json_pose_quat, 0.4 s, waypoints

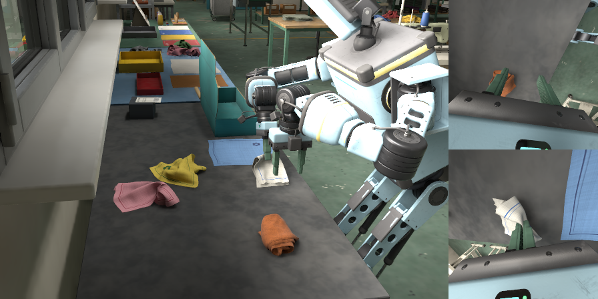R 418 -9 64, 2 34 -94, -1 -94 -35, 3. L 440 270 150, 0 0 -100, -100 -2 0, 60. Base. Camera 837 1381 710, -17 -90 -40, -98 18 2
{"right": {"position": [0.418, -0.009, 0.064], "rotation": [0.175, -0.984, 0.004, -0.007], "gripper": 0.003}, "left": {"position": [0.440, 0.270, 0.150], "rotation": [0.001, 0.715, -0.699, 0.002], "gripper": 0.060}, "base": [0.000, 0.000, 0.000]}

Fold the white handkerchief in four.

{"right": {"position": [0.418, -0.033, 0.042], "rotation": [0.239, -0.971, 0.005, -0.006], "gripper": 0.001}, "left": {"rotation": [0.000, 0.715, -0.699, 0.001]}}
